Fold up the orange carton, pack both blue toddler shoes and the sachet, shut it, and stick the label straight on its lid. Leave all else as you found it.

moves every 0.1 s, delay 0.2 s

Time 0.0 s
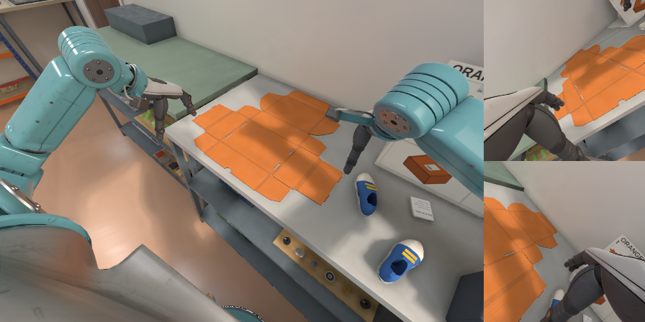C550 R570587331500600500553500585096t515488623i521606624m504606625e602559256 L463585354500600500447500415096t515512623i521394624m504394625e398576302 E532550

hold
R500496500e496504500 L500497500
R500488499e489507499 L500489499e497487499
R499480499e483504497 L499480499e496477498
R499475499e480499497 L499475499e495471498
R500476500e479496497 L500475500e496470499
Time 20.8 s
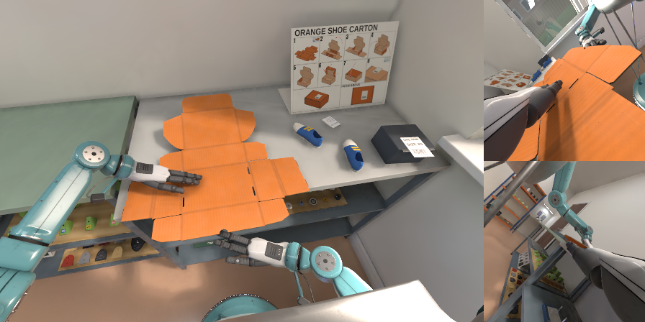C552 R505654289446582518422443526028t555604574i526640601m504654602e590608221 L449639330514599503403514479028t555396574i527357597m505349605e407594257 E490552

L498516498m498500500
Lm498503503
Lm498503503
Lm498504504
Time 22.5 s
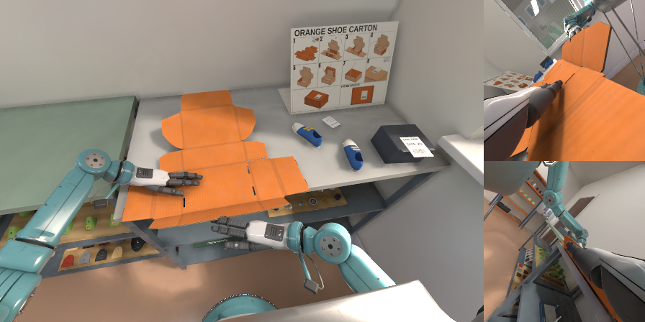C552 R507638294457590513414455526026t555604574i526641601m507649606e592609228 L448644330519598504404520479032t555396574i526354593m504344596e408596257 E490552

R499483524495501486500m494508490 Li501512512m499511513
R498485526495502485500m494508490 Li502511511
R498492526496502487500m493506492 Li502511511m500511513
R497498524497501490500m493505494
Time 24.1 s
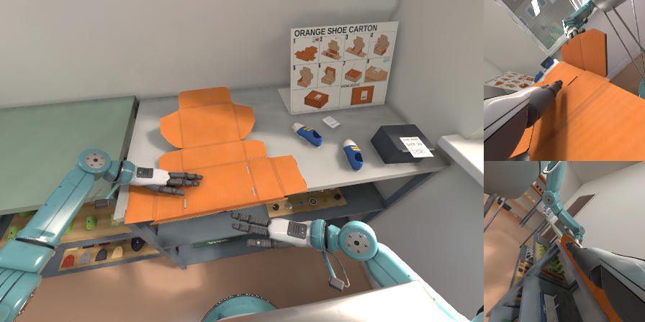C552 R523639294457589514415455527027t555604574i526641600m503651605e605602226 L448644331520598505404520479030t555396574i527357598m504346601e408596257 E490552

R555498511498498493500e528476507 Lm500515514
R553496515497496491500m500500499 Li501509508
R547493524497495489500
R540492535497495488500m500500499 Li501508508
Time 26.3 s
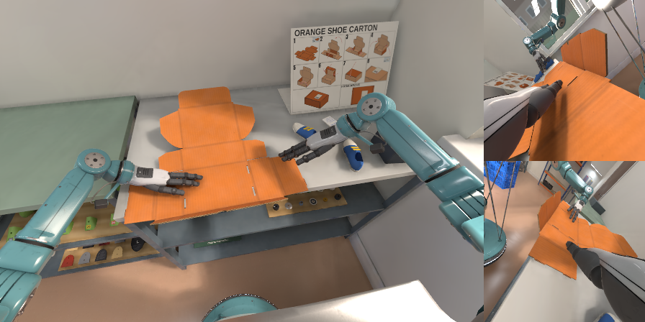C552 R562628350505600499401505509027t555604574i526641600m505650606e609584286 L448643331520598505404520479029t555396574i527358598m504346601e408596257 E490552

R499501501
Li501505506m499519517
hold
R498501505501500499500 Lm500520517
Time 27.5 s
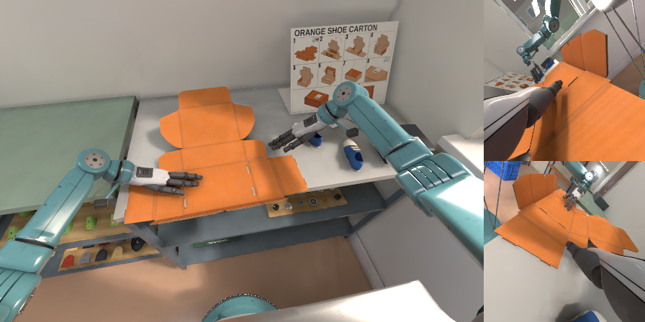C552 R556632368510600503401509506026t555604574i526639603m505650606e590580302 L448643331520598505404521479028t555396574i527358599m504347602e408596257 E490552

R482505496500495511500i500503496 Li501503501
R487494488498493509500 Li501502500
R491485482497491505500 Li501501499
R492480479496490501500i501504495 Li501502500m500519517
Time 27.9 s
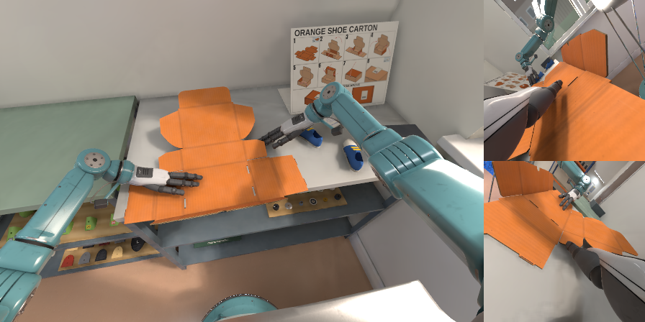C552 R546636375500600505400500500027t555604574i526640601m505650606e580577308 L448643331520598505404521479029t555396574i527358599m504347602e408596257 E490552

R490480477497493500500i501504494 Li501500499
R486484475498496500500 Li501499498m500520518
R483487475i502504494 Li501501501
R479490479i502504494 Li501498498m501521519
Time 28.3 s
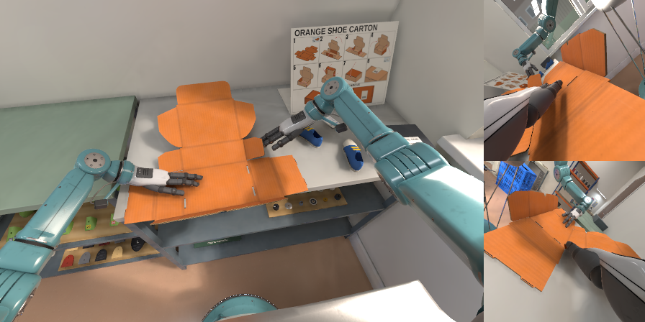C552 R542628366495600501401495488027t555604574i526641601m505650606e584580305 L448643330520598505404520479029t555396574i527358596m504345601e408596257 E490552

R474497490i500500499m501504494 Li500498499
R470505501m501505493 Li499501503m501522519
R469513506m501505493 Li499501503
R472518507i500500499m500505492
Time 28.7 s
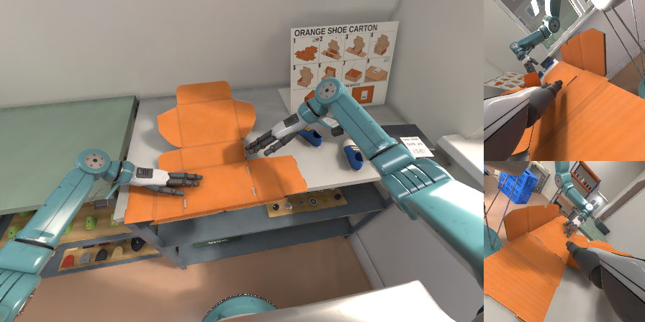C552 R533624358495600500401495487027t555604574i527642599m504649607e586585301 L448644331519598505404520479031t555396574i528355594m504345600e408596257 E490552

R479522508i501504495m500504493 Li499501501m501523520
R486521507m500504493
R493513505m500503493 Li499501502m501524520
R500501501m500499498
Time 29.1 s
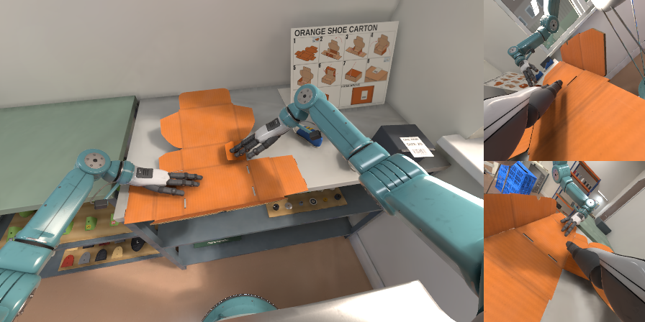C552 R522631360495600499401495487027t555604574i526639603m505652604e577585303 L448643331519598505404520479030t555396574i527356596m504345600e408596257 E490552

R509487497i500503496m499500497
R519478493m499501496 Li499501501m502524520
R530477492 Li499501501m502525521
R536484493m500500501 Li499501501
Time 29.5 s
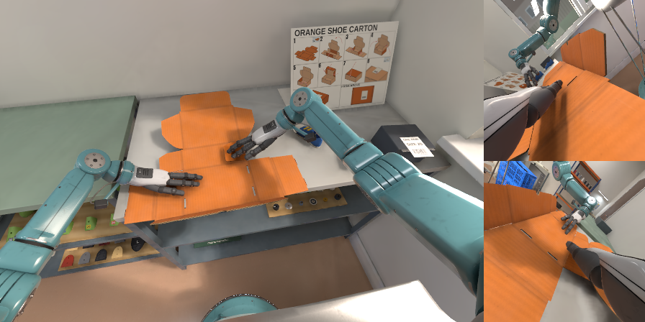C552 R521633361495600500401495487028t555604574i527640601m505653600e576585303 L448643330520598505404520480030t555396574i527356596m504346601e408596257 E490552

R539495495499502501500m500500503
R540504492499504502500m500498505 Li499501501
R540510481500506503500m500497504 Li499500499
R538513469500508504500m500499502
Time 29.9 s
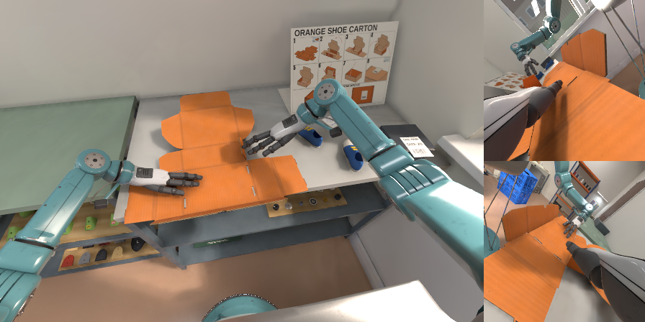C552 R534625358495600500401495487029t555604574i526640601m504655598e588585300 L448643331520598505404521480029t555396574i527357598m504346601e408596257 E490552

R534515462500510505500
R530515459499511505500 Li500500498
R527515457499512506500e539502443 Li500500498
R524515458500511506500 Li500500498m502525521
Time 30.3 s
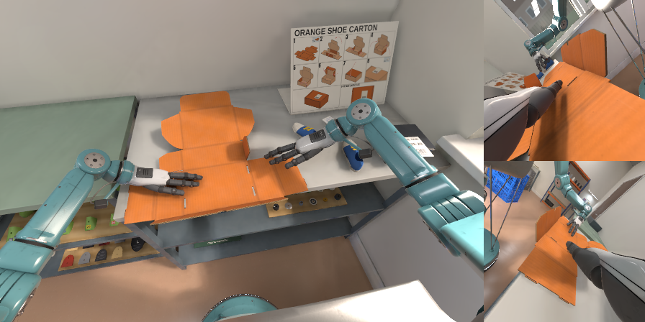C552 R552629346489599501401489499028t555604574i526640601m504653602e605590283 L448643331520598505404521480029t555396574i527357598m504346601e408596257 E490552

R519514464500509505500 Li499499497
R513510474500507503500 Li500498495
R507506487
Li500497494
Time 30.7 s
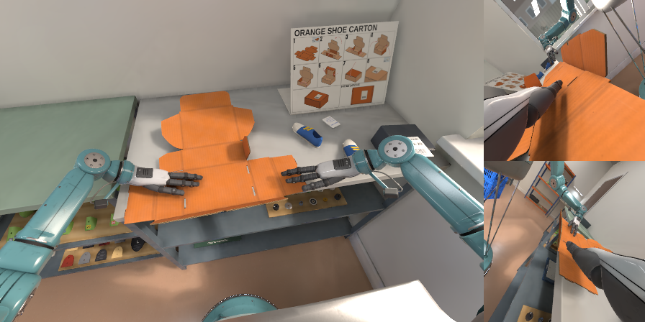C552 R562635329481598504403481515028t555604574i526640601m504653602e618590261 L448643331520598506404521479029t555396574i527357598m504346602e408596257 E490552

Li500500501
Li500502504m502526521
Li500502504
R500503489500502501500 Li500502502
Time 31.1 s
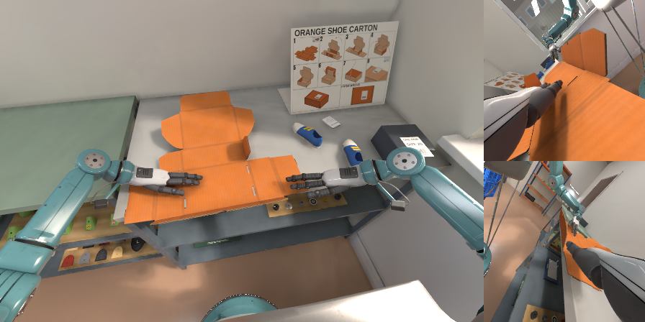C552 R563636325480598505404479518028t555604574i526640601m504653602e620590256 L448643331520598506404521479031t555396574i527354592m505346601e408596257 E490552

R500506473500504503500
R498509461500506503500 Lm501527521
R495510457500507503500
R486511465500505503500
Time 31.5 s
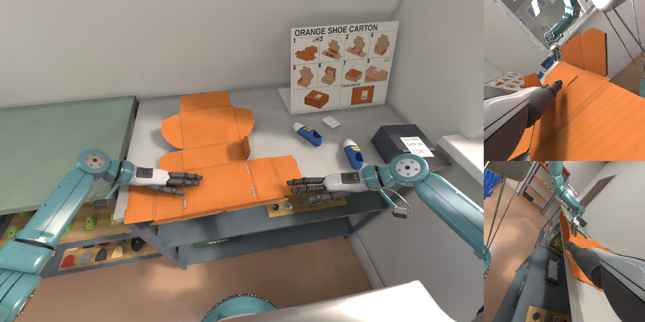C552 R563637320478597505405478520028t555604574i526641601m504653602e622589250 L448643331520598506404521479030t555396574i527357596m505346602e408596257 E490552

R477511480500503502500
R477505499500500500500
R484496513499497499500
R491490522499494497500
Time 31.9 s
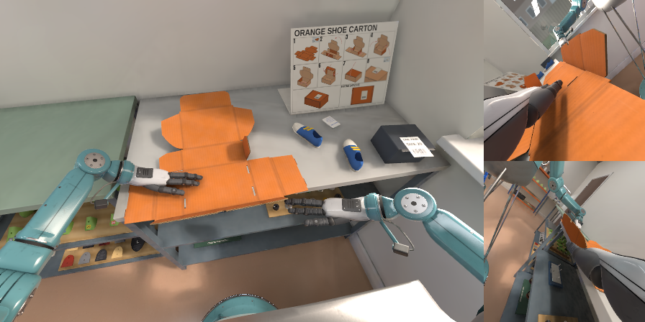C552 R558641306475597507407474527028t555604574i526641601m504653602e621589236 L448643331520598506404521479029t555396574i527357596m504347602e408596257 E490552

R494487527499492496500
R492486529499491496500
R489485528499490496500
R484486525499489495500m498501499
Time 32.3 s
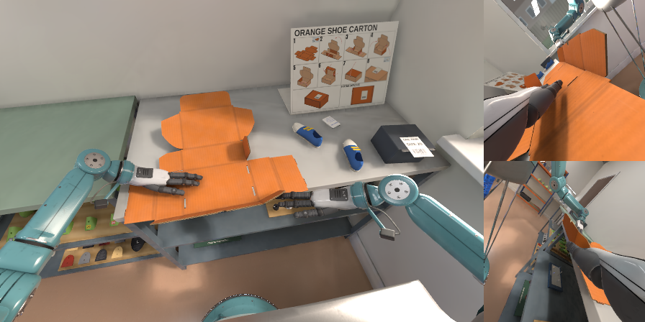C552 R553638313478597505405478520028t555604574i526641601m505653603e620591247 L448643331520598506404521479029t555396574i527357596m504347602e408596257 E490552

R479486522499489495500
R475489520500490495500
R473492518500490495500
R472495516500490495500m498502498
